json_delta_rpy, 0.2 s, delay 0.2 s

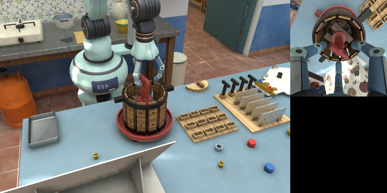R 449 81 239, 0 0 -100, 98 20 1, 66, tips 0 -41 146, 35 21 146, -35 20 146. Base. Camera 1129 -180 687, -75 29 -59, 36 93 1

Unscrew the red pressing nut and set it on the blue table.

{"arm": {"position": {"x": 0.1, "y": 0.4, "z": -20.5}, "grip": 0.36, "thumb": {"thumb_x": 0.0, "thumb_y": -2.0, "thumb_z": 0.2}, "index": {"index_x": -4.5, "index_y": -2.2, "index_z": 0.0}, "middle": {"middle_x": 3.2, "middle_y": -1.7, "middle_z": 0.0}}}
